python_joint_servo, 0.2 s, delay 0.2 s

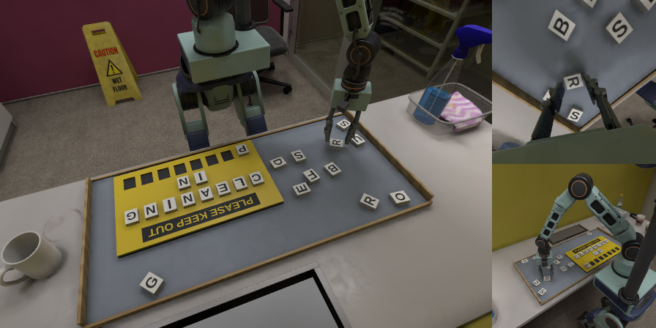R joints -35 43 3 111 -4 27 75, 390 279 808, 0 0 -100, -55 -84 0, 49. Torso joints 367. Base. Camera 904 -190 1400, -64 20 -74, 33 94 -4
arm.servo_j([-0.610, 0.743, 0.057, 1.932, -0.077, 0.473, 1.302])
arm.gripper.move(0.049)
torso.move(0.367)
base.move(0.000, 0.000, 0.000)

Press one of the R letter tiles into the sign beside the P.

arm.servo_j([-0.614, 0.781, 0.052, 1.926, -0.078, 0.440, 1.302])
